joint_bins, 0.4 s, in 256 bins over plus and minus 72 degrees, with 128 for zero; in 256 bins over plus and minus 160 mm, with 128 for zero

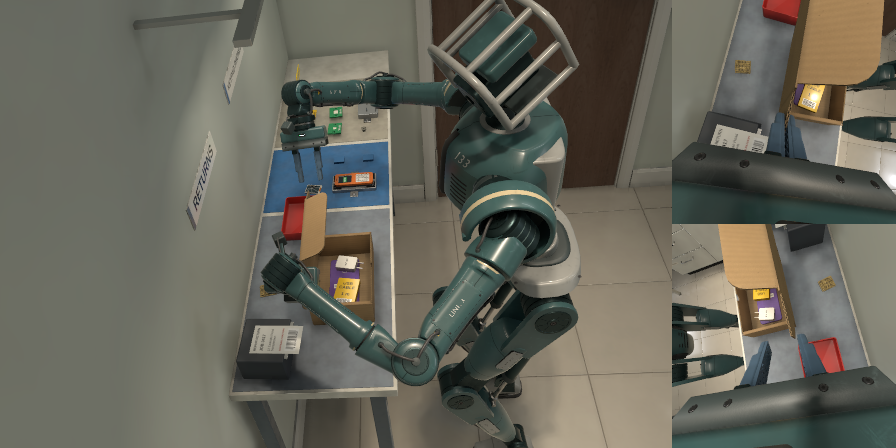R joints 67 39 -47 94 -83 96 -37, 482 -128 221, -6 54 -84, 100 -1 -7, 38. L joints 57 46 -40 94 -87 95 -50, 489 196 180, 0 -53 -85, -100 1 -1, 2. Torso joints 394. Base. Camera 228 1121 1285, 12 -70 -70, -99 -4 -13

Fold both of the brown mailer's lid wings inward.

124 123 122 129 118 119 127 87 128 128 128 128 128 128 128 0 128 128 128 128
